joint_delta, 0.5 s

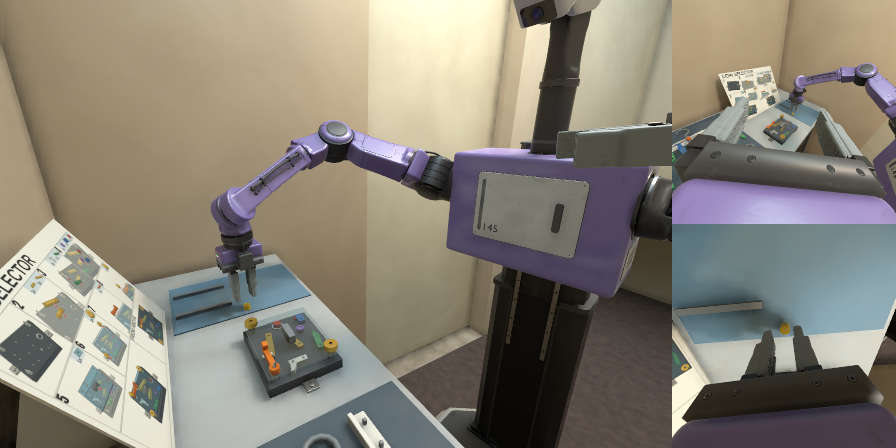R joints 126 48 28 78 -35 -77 -54, 560 -428 45, 0 0 -100, -100 10 0, 28. L joints 151 84 54 126 -11 -37 140, 446 145 402, 39 -92 -9, -92 -39 -3, 94. Torso joints 714. Base. Camera 822 230 429, -61 -73 -31, -76 65 -2

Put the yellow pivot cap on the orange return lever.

R464505512500474531497500 L500500500499500499501500 B500500500
